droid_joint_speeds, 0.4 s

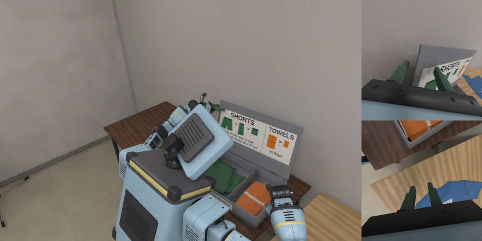R joints 106 91 -66 136 93 -90 -30, 355 -385 270, 22 3 -97, 94 -25 21, 30. L joints 101 38 -50 50 111 -43 -41, 794 321 387, 78 -59 -20, -57 -81 15, 64. Torso joints 428. Base. Camera -371 -685 1267, 52 67 -53, 75 -66 -9

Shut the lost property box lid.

[0.00, 0.00, 0.00, 0.00, 0.00, 0.00, 0.00, 0.72, 0.01, -0.04, 0.01, -0.06, 0.00, -0.01, -0.03, 0.42, 0.000, 0.000, 0.000, 0.000]
